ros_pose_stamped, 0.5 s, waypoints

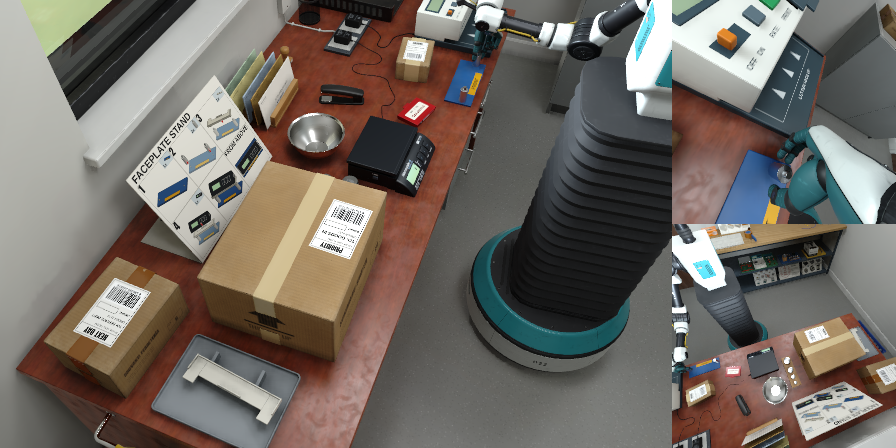R 427 -446 49, 10 33 -94, -29 -89 -35, 37, tips 15 21 124, 24 73 125, 6 73 125, -10 40 66, -21 39 59. Base. Camera 443 1312 1284, 17 -59 -79, -97 -26 -1
pose: {position: {x: 0.4273, y: -0.4463, z: 0.0490}, orientation: {x: -0.972, y: 0.154, z: -0.026, w: 0.176}}
gripper: {position: 0.0375}
thumb: {thumb_x: 0.0154, thumb_y: 0.0206, thumb_z: 0.1242}
index: {index_x: 0.0239, index_y: 0.0730, index_z: 0.1252}
middle: {middle_x: 0.0064, middle_y: 0.0732, middle_z: 0.1255}
ring: {ring_x: -0.0097, ring_y: 0.0401, ring_z: 0.0660}
little: {little_x: -0.0210, little_y: 0.0388, little_z: 0.0592}
base: {forward: 0.0000, left: 0.0000, turn_left: 0.000}

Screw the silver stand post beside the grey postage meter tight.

pose: {position: {x: 0.4303, y: -0.4444, z: 0.0493}, orientation: {x: -0.893, y: -0.412, z: 0.075, w: 0.164}}
gripper: {position: 0.0376}
thumb: {thumb_x: 0.0153, thumb_y: 0.0208, thumb_z: 0.1242}
index: {index_x: 0.0239, index_y: 0.0729, index_z: 0.1252}
middle: {middle_x: 0.0060, middle_y: 0.0739, middle_z: 0.1247}
ring: {ring_x: -0.0098, ring_y: 0.0401, ring_z: 0.0664}
little: {little_x: -0.0206, little_y: 0.0389, little_z: 0.0594}
